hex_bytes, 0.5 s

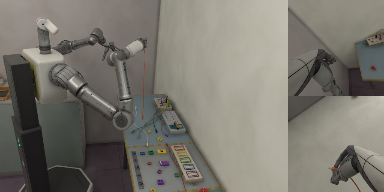R 13 310 1416, 40 7 91, 75 -60 -28, 0, tips 18 39 122, 19 60 123, 7 49 68, -11 47 60. L -253 567 1918, 0 100 0, -78 0 -63, 104, tips 9 10 133, 25 -112 135, 7 -113 135, -11 -113 131. Base. Camera 901, 2 42 91, 100 -5 0

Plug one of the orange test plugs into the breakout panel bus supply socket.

8087FA803800800800FF88008008008008008008008008008008008007F8801801800800800000800800800800800800800800800800800800969BDC8E3
